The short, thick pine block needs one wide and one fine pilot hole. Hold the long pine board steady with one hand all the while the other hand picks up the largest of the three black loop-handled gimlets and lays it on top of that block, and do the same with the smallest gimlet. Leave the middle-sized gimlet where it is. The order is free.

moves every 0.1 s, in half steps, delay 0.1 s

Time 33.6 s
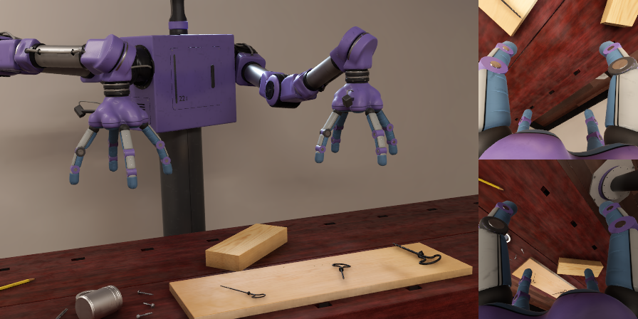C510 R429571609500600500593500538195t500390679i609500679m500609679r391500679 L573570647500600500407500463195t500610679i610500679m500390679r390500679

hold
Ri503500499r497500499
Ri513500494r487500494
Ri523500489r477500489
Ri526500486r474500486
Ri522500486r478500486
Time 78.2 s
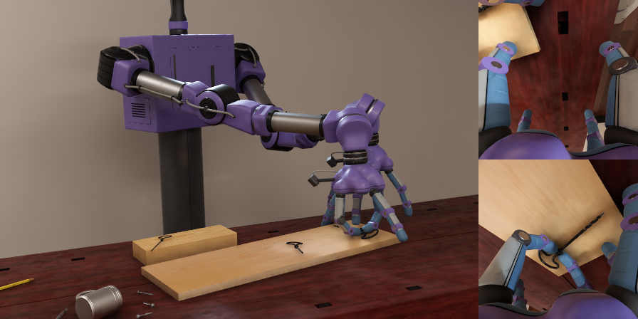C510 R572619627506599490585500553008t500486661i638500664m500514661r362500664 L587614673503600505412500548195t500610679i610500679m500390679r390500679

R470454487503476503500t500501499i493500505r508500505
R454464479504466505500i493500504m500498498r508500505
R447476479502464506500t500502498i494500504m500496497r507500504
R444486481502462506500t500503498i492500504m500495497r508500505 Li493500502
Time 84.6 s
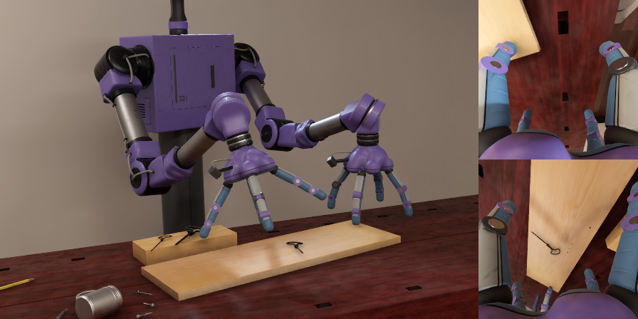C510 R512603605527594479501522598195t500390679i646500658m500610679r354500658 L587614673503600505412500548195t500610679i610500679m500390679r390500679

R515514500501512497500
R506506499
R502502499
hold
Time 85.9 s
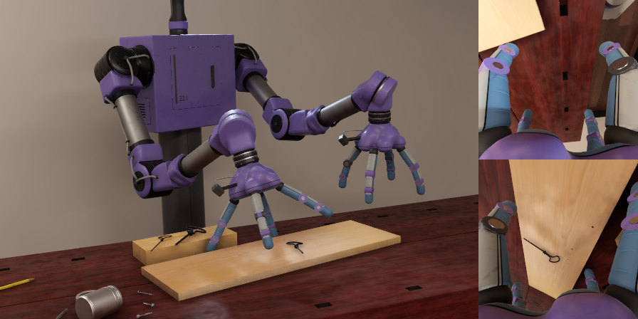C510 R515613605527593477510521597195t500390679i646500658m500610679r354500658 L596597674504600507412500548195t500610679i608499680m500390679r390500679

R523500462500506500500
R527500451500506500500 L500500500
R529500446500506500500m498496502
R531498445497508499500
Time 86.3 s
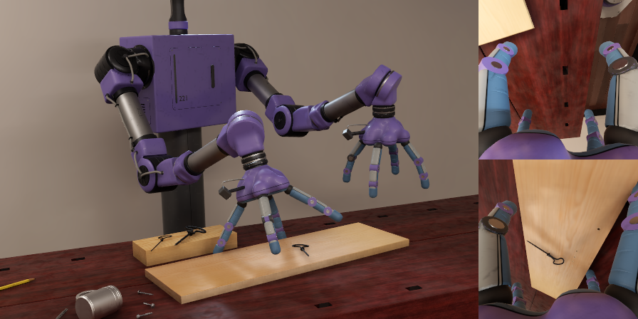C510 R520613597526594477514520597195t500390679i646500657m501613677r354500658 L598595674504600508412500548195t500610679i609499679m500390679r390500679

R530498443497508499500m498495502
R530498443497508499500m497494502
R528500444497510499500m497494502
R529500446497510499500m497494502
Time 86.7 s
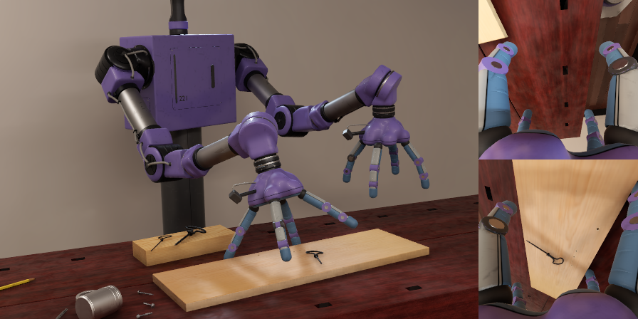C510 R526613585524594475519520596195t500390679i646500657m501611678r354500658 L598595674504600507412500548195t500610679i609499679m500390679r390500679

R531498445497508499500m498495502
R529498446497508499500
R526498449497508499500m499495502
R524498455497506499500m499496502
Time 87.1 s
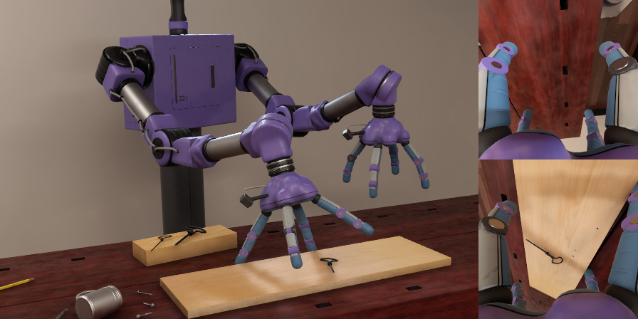C510 R532613573523594474525520595195t500390679i646500657m500610679r354500658 L598595674504600507412500548195t500610679i609499679m500390679r390500679

R522500460497506499500
R517500469
R514500477499504498500
R510500483m499497501
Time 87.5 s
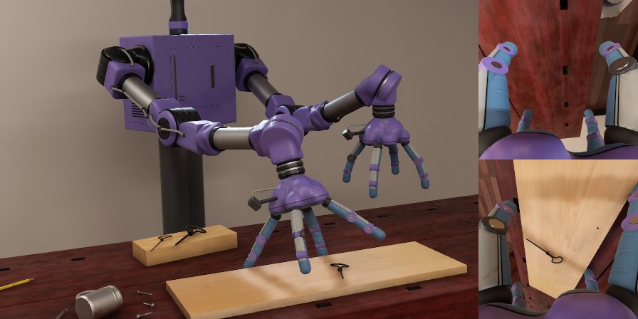C510 R536613566522594473528521594195t500390679i647500657m500609680r354500658 L598595674504600507412500548195t500610679i609499679m500390679r390500679

R506498489498502501500i499500501
hold
R501500497i498499502m498497501
hold
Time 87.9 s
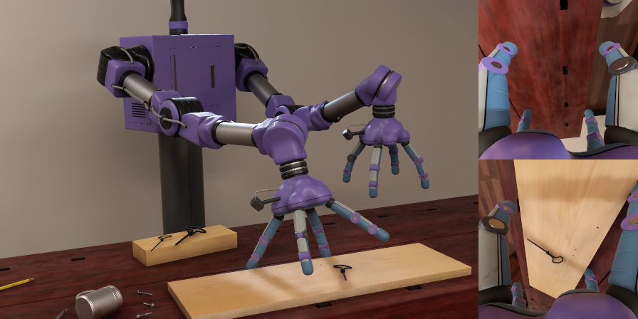C510 R537613564522594472529521593195t500390679i646500657m500609679r354500658 L598595674504600508412500548195t500610679i609499679m500390679r390500679

hold
Ri499500500m499498500
R499494503t500512500m500500499
R495480509i500500499m500501500
R479468516502494499500t500511500i501500499
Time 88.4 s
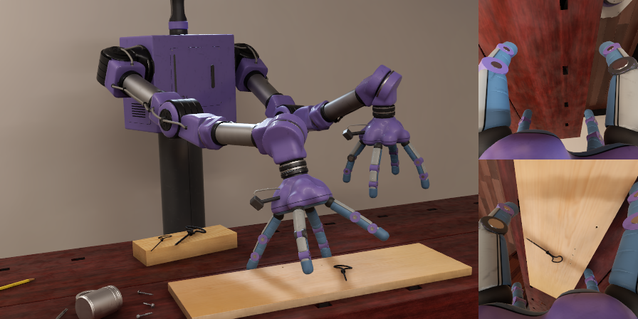C510 R537612564522594472529521593195t500393679i645500658m499608679r354500658 L598595674504600508412500548195t500610679i609499679m500390679r390500679

R453464523505486502500t500507500m501501500
R432466530506482504500t500505500i501500500
R425472537504478505500t500504500
R420478541503474503500t500504500
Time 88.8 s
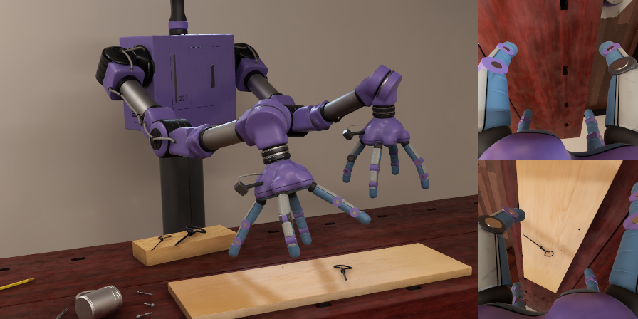C510 R528605569523594475522520596184t500406679i646500657m500610679r354500658 L598595674504600507412500548195t500610679i609499679m500390679r390500679

R413480545503474503500
R407478547502474504500t500503500
R407476551501472506500t500503500
R408476553501472506500
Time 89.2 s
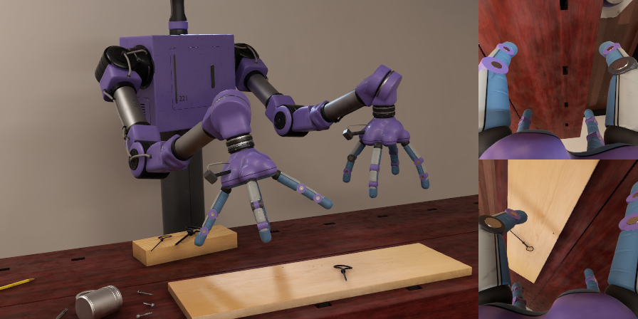C510 R508599580525595480501521598179t500411679i646500657m500610679r354500658 L598595674504600507412500548195t500610679i609499679m500390679r390500679

R408476555501472506500t500503500
R407478558499472507500t500494500m500498500
R407482558500472509500t500494500i499500501m500493502r502500502
R407486556498474512500t500500499i500501500m500491500r500500499
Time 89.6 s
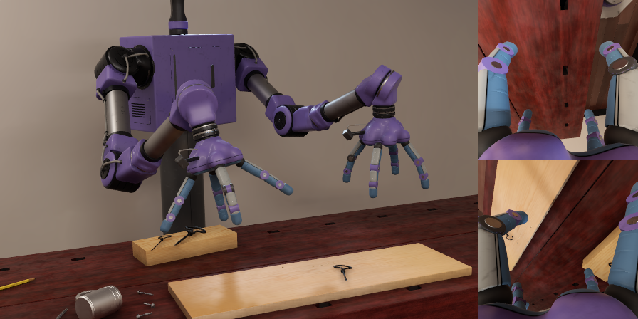C510 R491594590525595481483523596177t500412679i646500658m500609679r354500658 L598595674504600507412500548195t500610679i609499679m500390679r390500679

R409494557500474515500t500506499i500500499m500489499
R413506560499474518500m500491499r499500499
R426528561502478519500t500504500i501500499m500490499
R443550560504482520500m500489500
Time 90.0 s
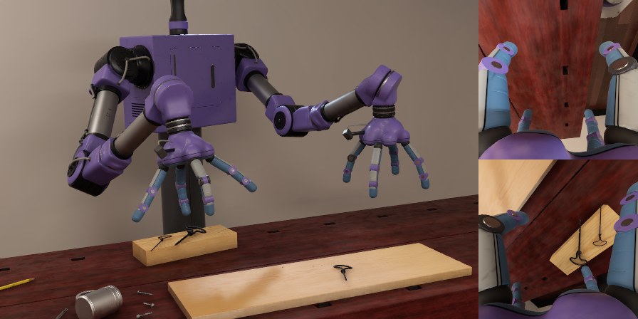C510 R470593604518597482461523589162t500414678i642500661m500596679r354500657 L598595674504600507412500548195t500610679i609499679m500390679r390500679

R466560552505486517500t500503501m500489500
R480558539506490513500t500504500i503500497m500488500
R489546529504496509500t500506500m500488500
R495534519t500506500m500488500
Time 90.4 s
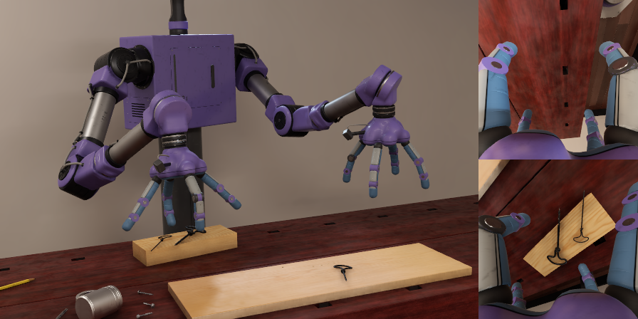C510 R463605615509599486451517586144t500418679i644500660m500582679r354500658 L598595674504600507412500548195t500610679i609499679m500390679r390500679

R498518510t500506500m500495500
Rt500506500m500496500
Rt500497500i503500497m500496500
R500500500501498502500t500501500i501500499m500489499r505500504
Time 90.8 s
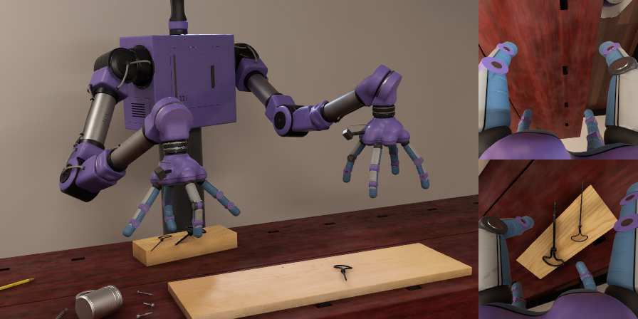C510 R463608617508599486451516586129t500425679i642500661m500574679r354500658 L598595674504600507412500548195t500610679i609499679m500390679r390500679

Rt500501500i504500497m500498500r500501500
R500500500500500500500t500508500i503500498m500495500r502500502
Rt500503500i505500496m500505500r497500498
hold
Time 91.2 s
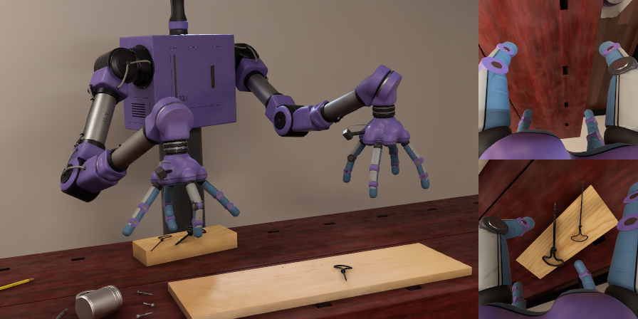C510 R463608617507599487450515586122t500426679i644500660m500568679r355500659 L598595674504600508412500548195t500610679i609499679m500390679r390500679

R500508500503500501500t500509500m500490500
R500524500505500502500t500512500
R502536499505500502500t500512500m500488500
R502534499505500502500t500512500m500488500
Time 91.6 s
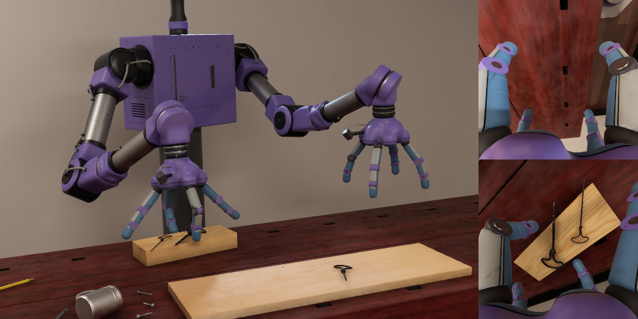C510 R463611617506599489450513586104t500437679i646500657m500561679r355500659 L598595674504600508412500548195t500610679i609499679m500390679r390500679

R500524500503500503500t500512500m500488500
R500512500t500508500m500494500
Rt500504498i498500502m500494498r500500499
Rt500510496i494500505m500484495r503500502
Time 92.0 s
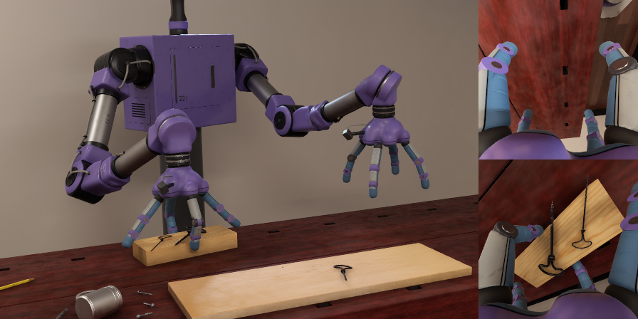C510 R463616617505599491450510586086t500447679i646500657m500553679r355500659 L598595674504600508412500548195t500610679i609499679m500390679r390500679

Rt500518494i493500506m500473491r506500505
Rt500519494i492500506m500472490r507500505
Rt500520494i492500506m500472490r506500504
Ri492500506r504500503
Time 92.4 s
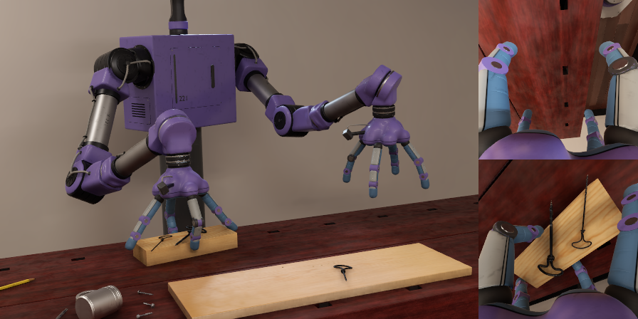C510 R463616617505599491450510586083t500448678i638500664m501551678r366500667 L598595674504600508412500548195t500610679i609499679m500390679r390500679

R502496499500500500500i492500505m499472490r504500503
R504488498500498500500i492500505
R514482496500494500500i492500505
R528482494500490500500i492500505
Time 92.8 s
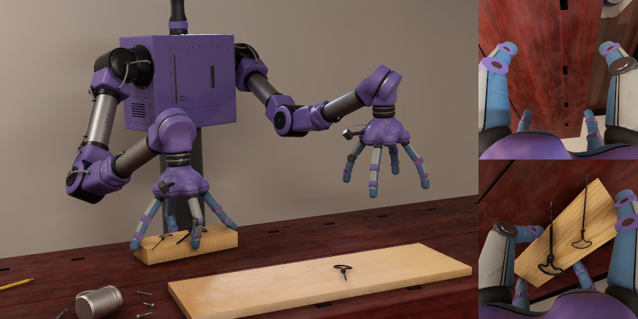C510 R463615616505600492449510586083t500448678i630500669m501551678r367500669 L598595674504600508412500548195t500610679i609499679m500390679r390500679

R547486493500484500500
R559492490498478501500
R567496488498474501500i492499505r504500503
R571498487500472500500
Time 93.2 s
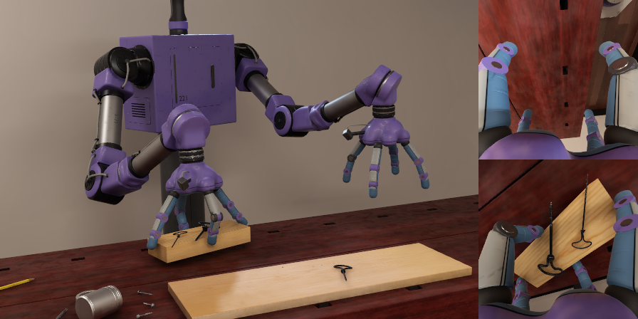C510 R474613615506600492438510578083t500448678i630501670m501551678r367500668 L598595674504600508412500548195t500610679i609499679m500390679r390500679

R569496488500472500500
R565496489497474499500
R560496492497478499500
R553496492499480498500
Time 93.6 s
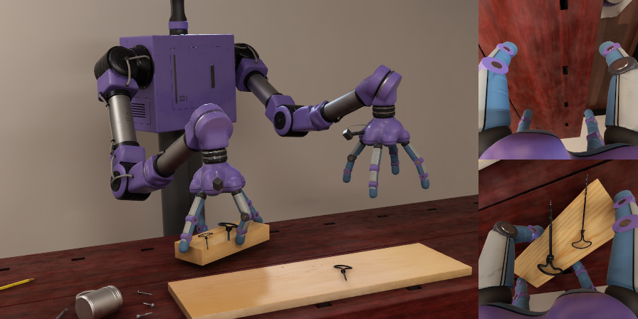C510 R488613612507600494424509564083t500448678i630500670m500551678r367500668 L598595674504600508412500548195t500610679i609499679m500390679r390500679

R547496493499482498500
R540498491497484499500
R533500495497488499500
R524506496500490500500
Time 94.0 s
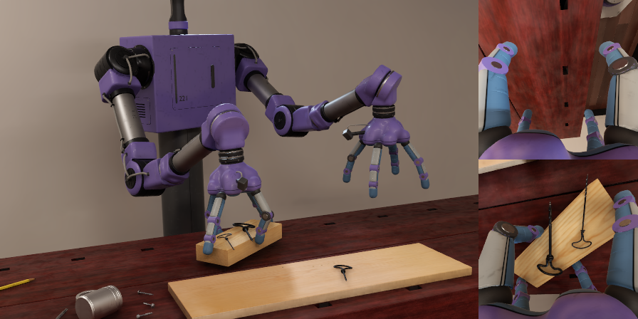C510 R497613610508600495417510554083t500448678i630500670m500551678r367500668 L598595674504600508412500548195t500610679i609499679m500390679r390500679

R516512497500494500500
R508514499
R504508500499498498500
hold
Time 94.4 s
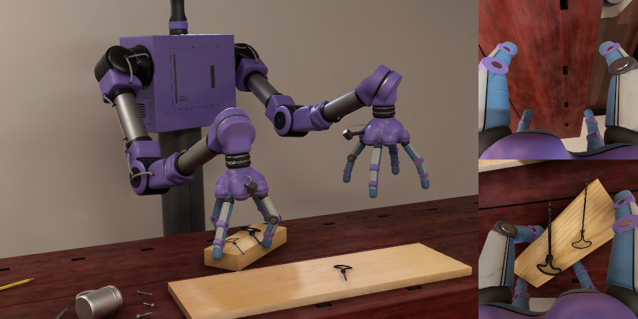C510 R500616610508600495415509551083t500448678i630500670m500551678r367500668 L598595674504600508412500548195t500610679i609499679m500390679r390500679

R500500500
hold
hold
R500502500t500511497i496500503m499484496r502500501
Rt500501500i499500500m500498500r501500500
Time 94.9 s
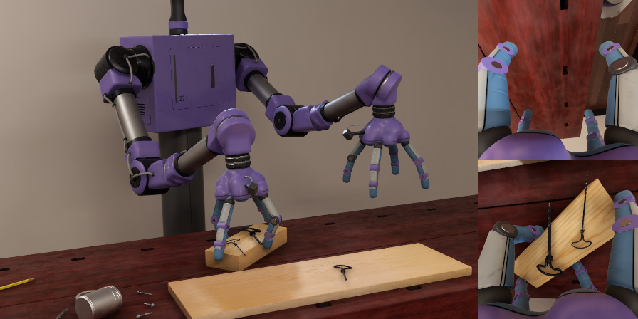C510 R501616610509599495414510550083t500448678i630500670m500551678r367500668 L598595674504600508412500548195t500610679i609499679m500390679r390500679

Rt500498500i499500500m500502500r501500500
R498498501t500496500i499500500m500504500r502500501
R498482501t500491500i503500498m500509500r499500500
R496460500497500499500t500479500i510500493m500520500r495500496
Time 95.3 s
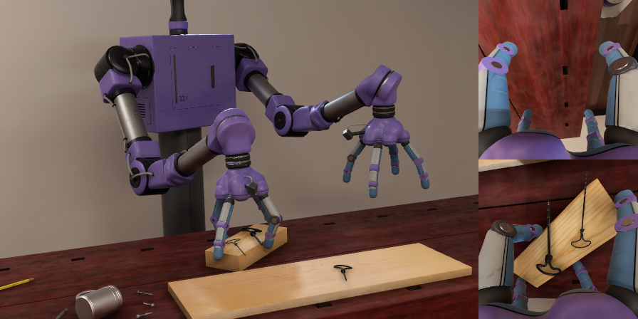C510 R501615610508600495414510550090t500444679i630500669m500554679r367500668 L598595674504600508412500548195t500610679i609499679m500390679r390500679

R486438502492500492500t500484500i513500491m500517500r489500492
R473424503486500489500t500491500i511500491r490500492
R460420504483500486500i507500494r492500493
R457424508482500484500
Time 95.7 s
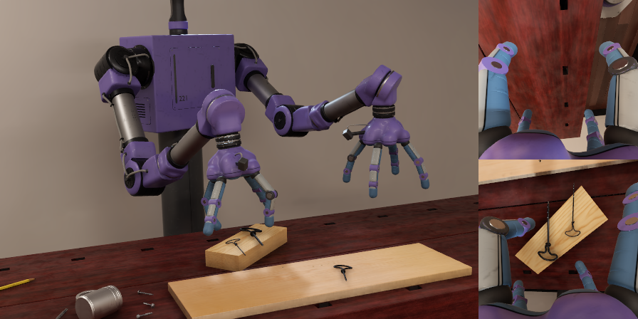C510 R498604610513598489415517550124t500427679i642500661m500571679r358500661 L598595674504600507412500548195t500610679i609499679m500390679r390500679

R456430510485500485500r499500498
R459436511486500489500r497500497
R465446511488500492500i501500499r497500497
R474456509491500493500r497500497
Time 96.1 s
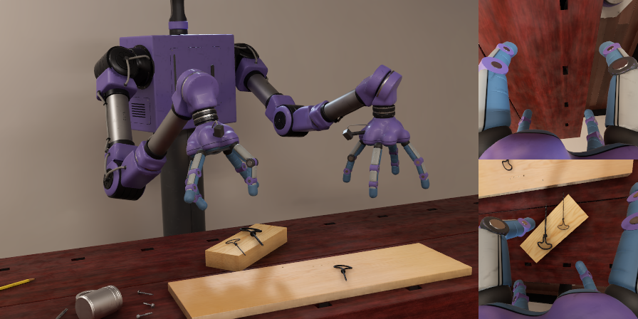C510 R488587612524594475418533546125t500428679i645500658m500572679r360500662 L598595674504600507412500548195t500610679i609499679m500390679r390500679

R485476505496500495500
Rr494500494
R500500500
hold
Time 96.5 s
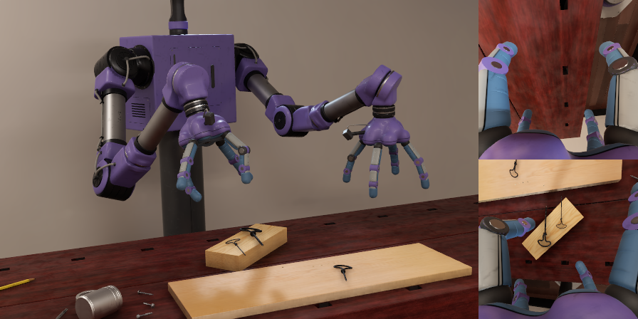C510 R486582613527592472419537545125t500428679i646500657m500572679r361500664 L598595674504600507412500548195t500610679i609499679m500390679r390500679

hold
hold
hold
hold
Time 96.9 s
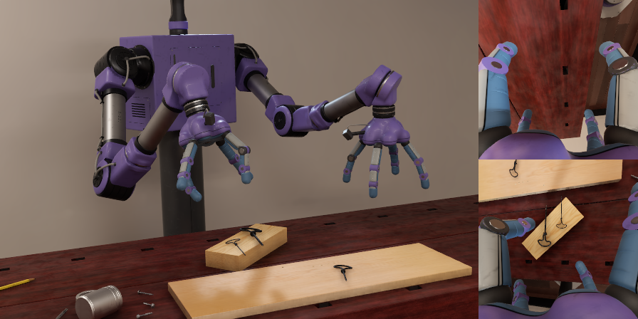C510 R486582613527592472419537545125t500428679i646500657m500572679r360500663 L598595674504600507412500548195t500610679i609499679m500390679r390500679

hold
hold
hold
hold
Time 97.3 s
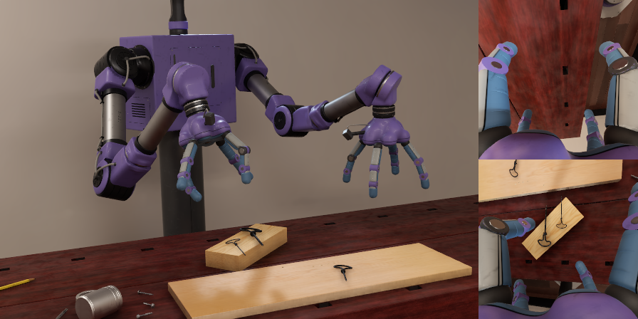C510 R486582613527592472419537545125t500428679i646500657m500572679r360500663 L598595674504600508412500548195t500610679i609499679m500390679r390500679

done
